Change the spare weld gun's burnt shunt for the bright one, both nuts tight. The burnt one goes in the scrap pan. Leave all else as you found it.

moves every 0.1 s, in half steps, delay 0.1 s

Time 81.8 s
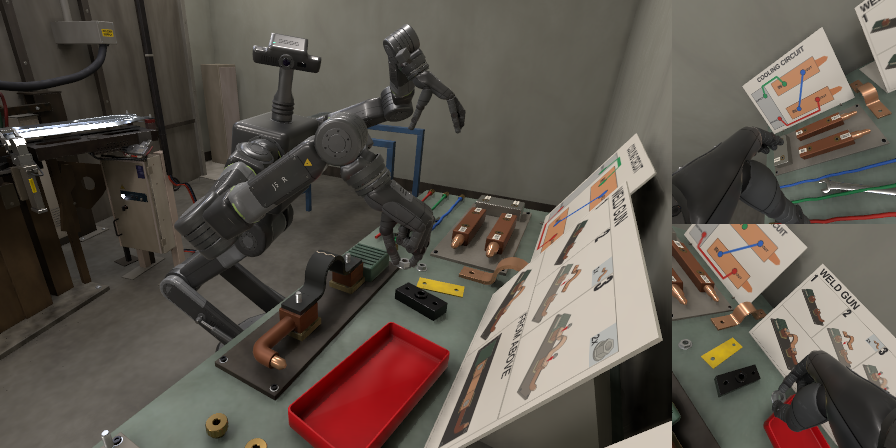C524 R529579388500600500597500476004t515534624i515561625m507545562r490543556l478542551e442572410 L565543503500600500404500528096t515512623i521394624m504394625r487393622l472396602e550536577

R501588503500524500500
R496576502500518500500
R498568503498514499500
R499554502
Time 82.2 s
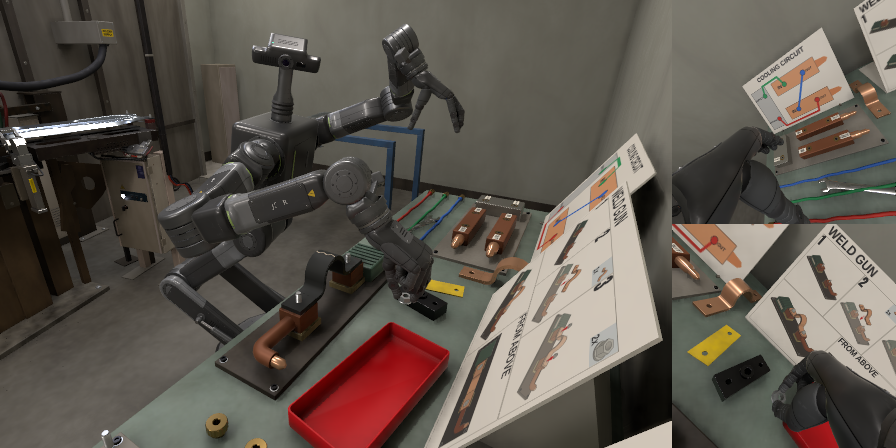C524 R530596388500600500592500461004t515534624i515561625m507545562r490543556l478542551e435572410 L564543503500600500404500528096t515512623i521394624m504394625r487393622l472396602e550536576

R499544502
R497532501500502500500
R498522503500504500500t501509498i502491497
R500508504500502500500t500503499i500497499
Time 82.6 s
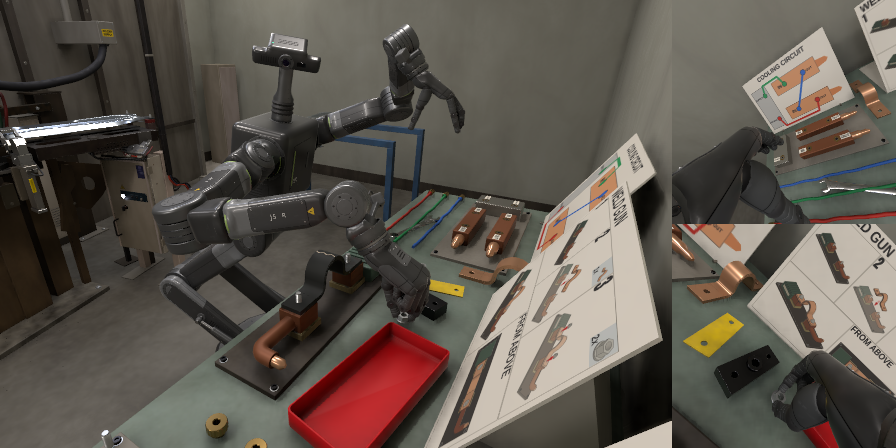C524 R530605388500600500591500459004t515534624i515561625m507545562r490543556l478542551e431571411 L564543503500600500404500528096t515512623i521394624m504394625r487393622l472396602e550536577

R499502502500498500500t500499500i500501500
R499498502500496500500t500499500
Rt500498500i500502500
Rt500498500i499503500
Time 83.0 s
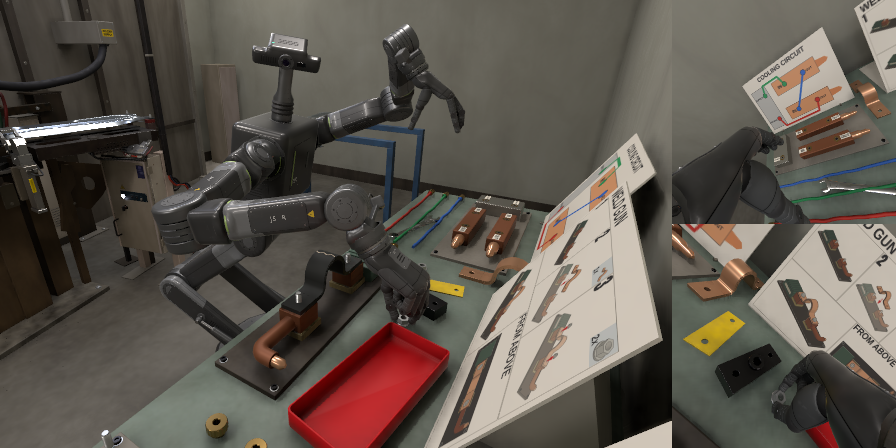C524 R530606388500600500591500459007t515532624i516562625m507545562r490543556l478542551e431570411 L564543503500600500404500528096t515512623i521394624m504394625r487393622l472396602e550536577

Rt500494500i499506500m500500502r500499501l500499501
Rt500493500i499508500m500497504r500497503
Ri500507500m500500505r500498506l501498505
Ri500505500m500499507l501499503
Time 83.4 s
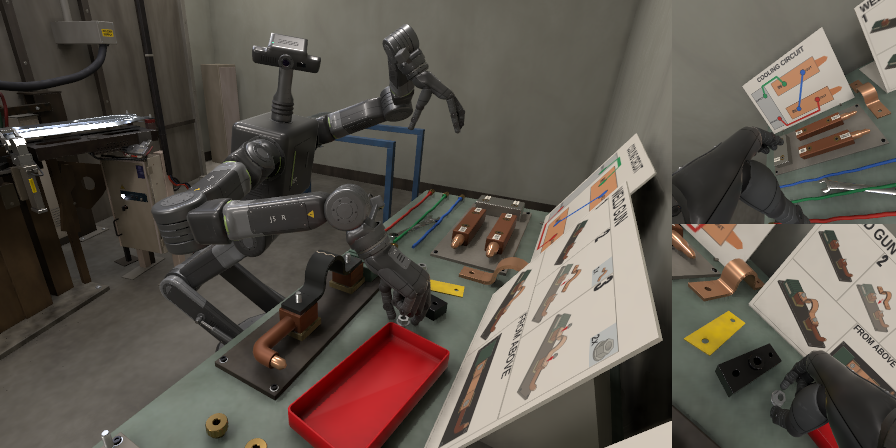C524 R530606388500600500591500460016t515526624i515569625m507544565r490540558l478541552e431570411 L564543503500600500404500528096t515512623i521394624m504394625r487393622l472396602e550536577

R498486503m500500506l501499505
R498464503m499500505r500500502l500499504
R499442502i500498500r500500502l500499504
R501430503i500497500m500500502r500500502
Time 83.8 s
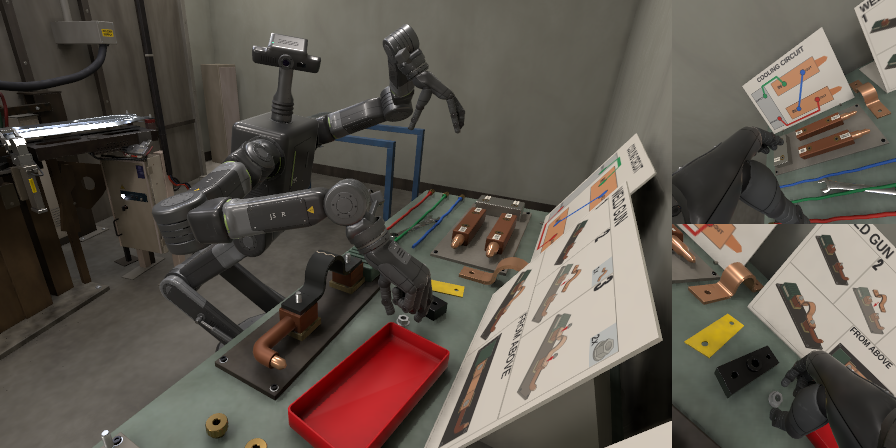C524 R530602388500600500591500460019t514524624i515573625m506544572r490540563l478539558e431570411 L564543503500600500404500528096t515512623i521394624m504394625r487393622l472396602e550536577

R501432503i500497500r500500502
R499436502r500500502
R498454503
R498474503i500499500
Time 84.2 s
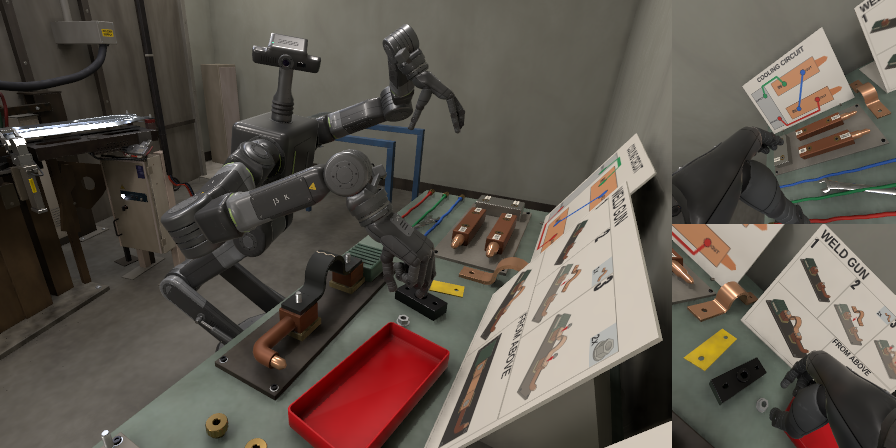C524 R530590388500600500591500459018t514524624i515570625m507543574r490540566l478539560e436572410 L564543503500600500404500528096t515512623i521394624m504394625r487393622l472396602e550536577

hold
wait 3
Rt500496501i500505501m499500504r500500501
Rt500485502i500513502m499503521r500499514l501499504
Rt500473500i503527500m498525542r499511539l501501526
